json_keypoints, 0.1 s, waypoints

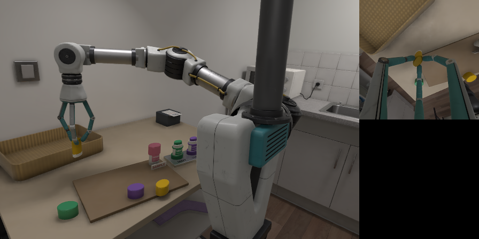R 603 111 151, 1 0 -100, -90 -44 0, 23, tips 0 -20 199, 14 9 198, -14 9 198. Camera -141 418 497, 62 -71 -32, -74 -67 6
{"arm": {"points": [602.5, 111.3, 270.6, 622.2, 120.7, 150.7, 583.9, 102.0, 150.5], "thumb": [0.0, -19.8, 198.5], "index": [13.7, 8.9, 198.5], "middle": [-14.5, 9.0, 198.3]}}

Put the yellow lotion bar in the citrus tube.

{"arm": {"points": [580.4, 49.6, 310.7, 594.0, 54.9, 190.8, 567.9, 44.6, 190.7], "thumb": [0.0, -9.4, 195.5], "index": [2.5, 0.9, 194.2], "middle": [-4.2, 0.4, 194.3]}}
